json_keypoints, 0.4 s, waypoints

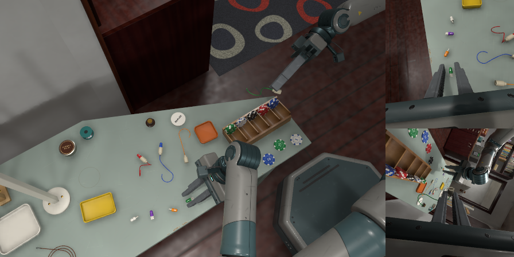R 476 261 180, -23 94 -25, -29 18 94, 13. L 355 632 38, 5 57 -82, 100 -9 0, 24. Camera 218 704 1007, 31 -19 -93, -53 -85 0
{"right": {"points": [504.3, 147.8, 209.5, 480.8, 257.7, 164.3, 471.3, 263.5, 195.2]}, "left": {"points": [348.5, 563.5, 136.9, 376.8, 629.8, 38.5, 333.0, 633.8, 38.4]}}

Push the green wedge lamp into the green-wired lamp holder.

{"right": {"points": [504.3, 147.9, 209.6, 479.0, 258.9, 170.4, 473.2, 262.4, 189.2]}, "left": {"points": [350.7, 569.6, 116.3, 378.1, 636.2, 17.8, 334.2, 639.6, 17.8]}}
